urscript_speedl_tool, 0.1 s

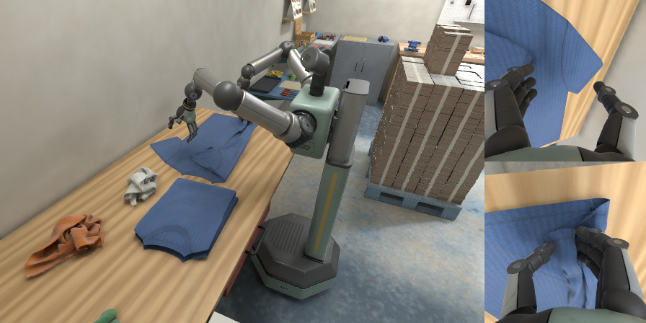R 51 748 1583, 11 99 -4, 91 -12 -40, 32, tips 0 -25 145, 23 25 146, 0 25 146, -23 25 147. L -277 641 1207, -34 93 14, -88 -37 29, 95, tips 0 57 145, 23 -56 146, 0 -56 146, -23 -56 147. Base. Camera 1635, 2 55 83, 100 -3 0

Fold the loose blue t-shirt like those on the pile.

speedl(in_tool([0.000, 0.000, 0.000, -0.09, -0.04, -0.01]), a=5) # right
rq_move(204) # right
set_thumb([0.000, 0.023, -0.007]) # right
set_index([0.000, -0.022, -0.006]) # right
set_middle([0.000, -0.012, -0.006]) # right
set_ring([0.000, -0.027, -0.006]) # right
speedl(in_tool([0.000, 0.000, 0.000, 0.00, 0.00, 0.00]), a=5) # left
rq_move(64) # left
set_thumb([0.000, 0.000, 0.000]) # left
set_index([0.000, 0.000, 0.000]) # left
set_middle([0.000, 0.000, 0.000]) # left
set_ring([0.000, 0.000, 0.000]) # left
set_base([0.000, 0.000, 0.00])
